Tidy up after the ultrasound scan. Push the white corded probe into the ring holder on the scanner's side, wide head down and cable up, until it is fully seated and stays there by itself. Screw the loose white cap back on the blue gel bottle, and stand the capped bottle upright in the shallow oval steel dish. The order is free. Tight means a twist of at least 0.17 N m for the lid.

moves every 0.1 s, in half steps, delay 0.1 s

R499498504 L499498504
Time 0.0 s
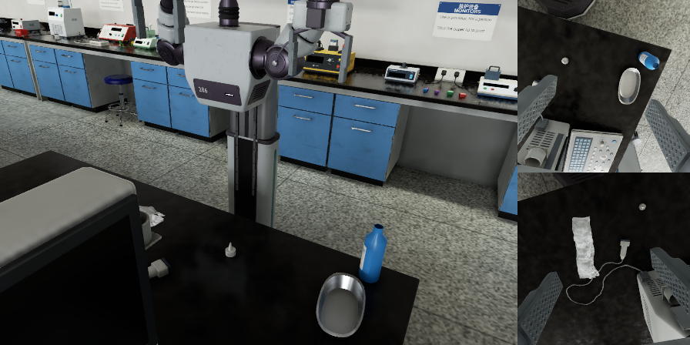C526 R450530474500600500587500450104e442472548 L537544455500600500587500450104e565475511

R499502504 L499502504
R499514504e501518496 L499512504e497516496
R501530504e501534496 L500528502e497530496
R501544504e501546496 L500542502e499544496
R498552502e499548494 L498552502e505550493
R498554502e497548494 L499554504e505552493
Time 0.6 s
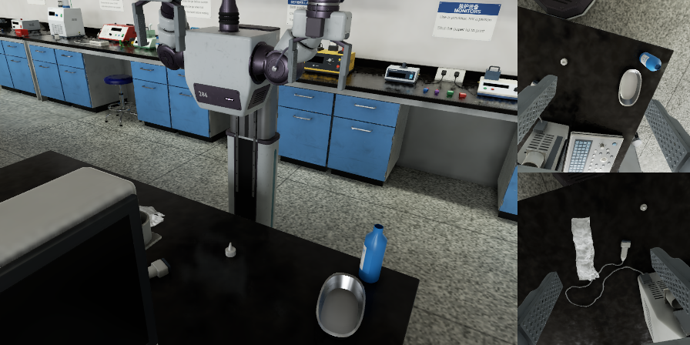C526 R450535474500600500587500450104e442477548 L537549455500600500587500450104e565480511

R499548504e499548496 L499548504e501548496
R499546506e501548496 L499546504e499548496
R499544506e501548496 L499544504e499546496
R499542504e501548496 L499542504e499544496
R498540502e503548495 L501540504e498544498
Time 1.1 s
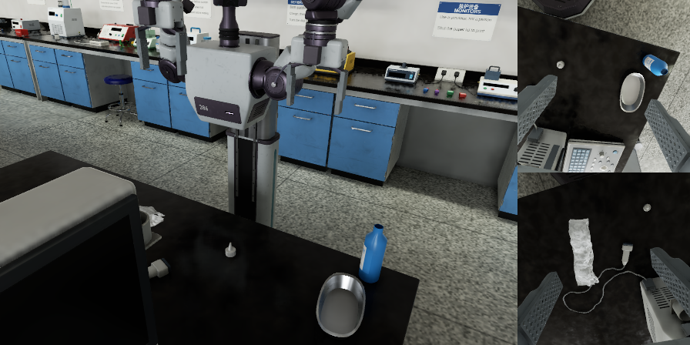C526 R450548475500600500587500450104e441488548 L537562455500600500587500450104e567493510

R498544502e503548495 L499542504e497546496
R501544504e501548496 L498542502e497546496
R501544504e501548496 L498544502e497546496
R499536504e505548495 L501536504e494542499
R499524504e507544495 L501524504e488532502
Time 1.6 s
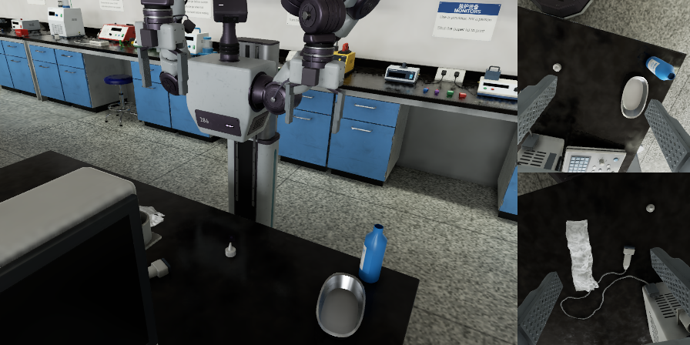C526 R450559474500600500587500450104e441499548 L537573455500600500587500450104e566504510

hold
hold
hold
L499500504
hold
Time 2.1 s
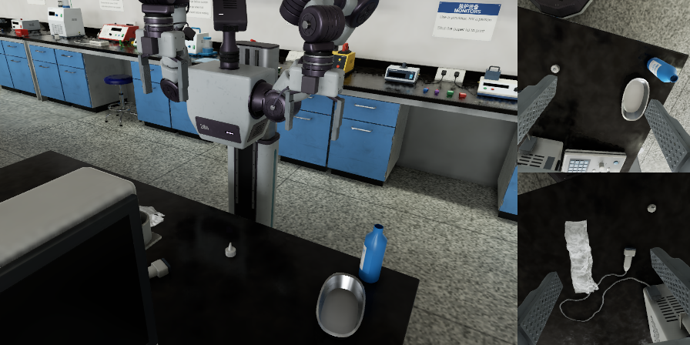C526 R450562475500600500587500450104e442505548 L537576455500600500587500450104e565508511

R498500502
R496508499498510500500 L492504503
R495518493498524500495 L484514502500502500494
R493538481496548499500 L472530500
R489556469493570497491 L457544498500504500490
R484570462491588497500 L447556498500506500500
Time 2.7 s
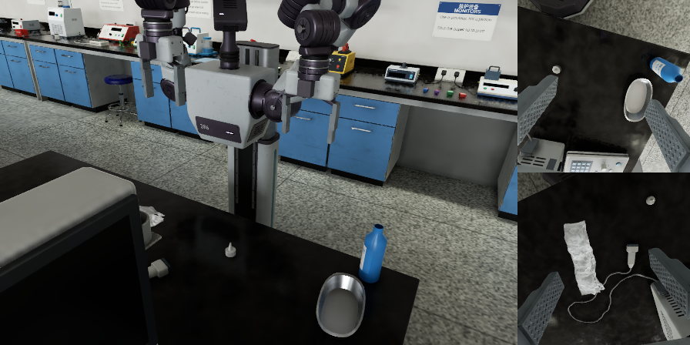C526 R450566472500600499577499436099e441506546 L535579455500600500586500449100e566509509

R481576458489596496495 L443560497498508500495
R483578458489598494500 L441560499498506500500
R484576460491600491496 L441560501498506502495
R484576460491600491500 L439560501500506502500e485528440
R483578458490600489495 L441562499500508502495e481534432
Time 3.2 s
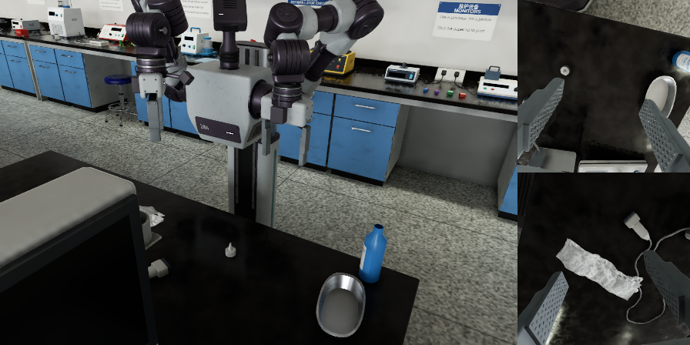C526 R446583462501600492516492402088e430513535 L522593454501600500584499445088e565514498

R485578456490600487500 L441562497e474532433
R483578456490598485495 L441562497498506500494e470534434
R483576458489598483500 L441560499498506500500e464536435
R483578458489600483495 L439560499500508502495e461542433
R485576458491598481500 L441560499500508502500e456540438
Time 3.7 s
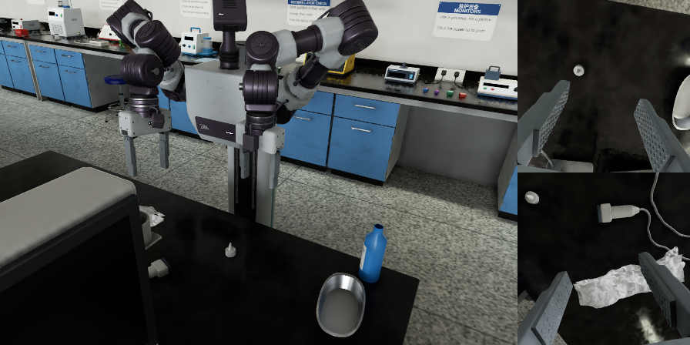C526 R442604450501599483428488431077e419528522 L506610452501600500580499440075e558521482

R485578458491598479496 L441562499500506502495e452546439
R485576458488598477500 L447562498500506500500e451542445
R486576460488598476495 L451562499498506500495e454544450
R489572465490598473500 L466560501498506500500e465540459
R492568471490596473496 L480560503500506502500
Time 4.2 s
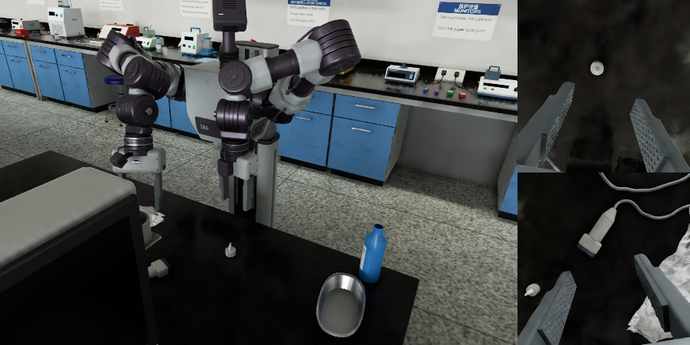C526 R438624438500597475400503509064e413546512 L493626451501600500577500436062e547531468

R496562474490590473500 L492558503500506502500
R498560476490578475500 L498556502
R499550482493558481500 L500544502
R500538488496534488500 L500532502
R501520496497514496500 L500516502
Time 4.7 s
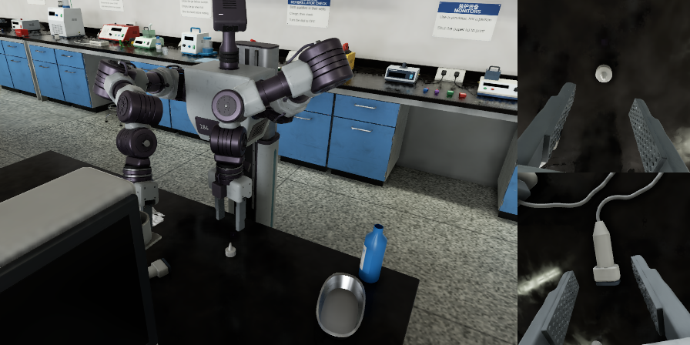C526 R437640431500595468433524570060e409562507 L490640451500600500574500433061e543539462

L501506504
R499498504500500500500
hold
hold
hold
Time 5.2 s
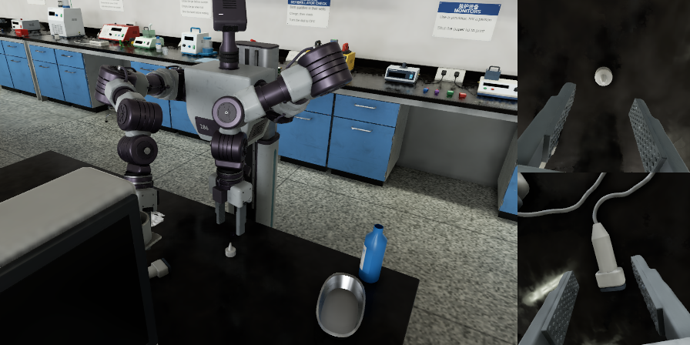C526 R437643430500595467438526575060e410564507 L490643451500600500574500433061e542540461

hold
R501496504e504494501 L499496504
R499496506
L499496504
hold
hold
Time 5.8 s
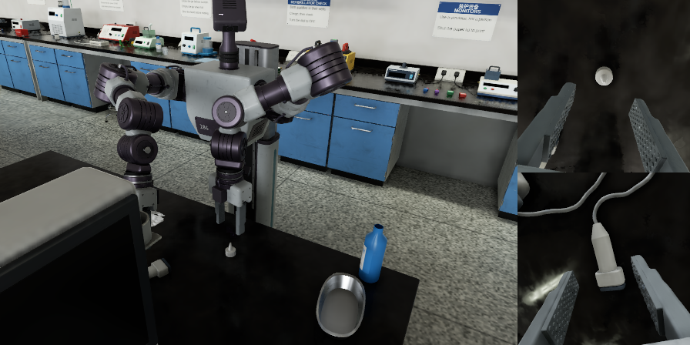C526 R437642431500595467438526574060e410563507 L490643451500600500574500433061e542540461

R500508500500500500497 L498506502500500500497
R501518496500500500494 L499516504500500500494
R500536490 L500532502
R502550484498502498494 L500546502500500500496
R501558482 L500554502
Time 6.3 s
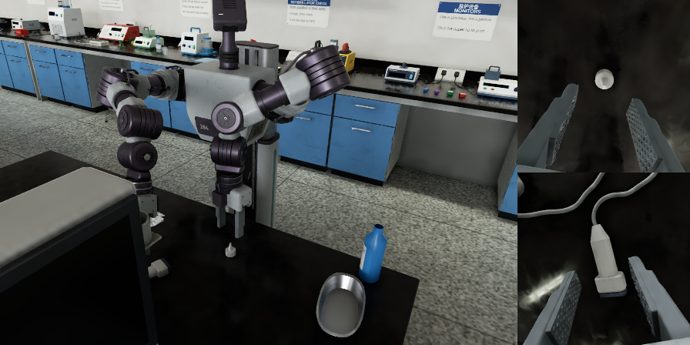C526 R437647429500595468438526575053e411565506 L490647451500600500574500433054e542542460

R499554482498500500494 L500554502500500500495
R500542486 L500548502
R500534490500500500495 L501540504498502500495
R499526494 L499534504e492532485
R499524496 L499530504
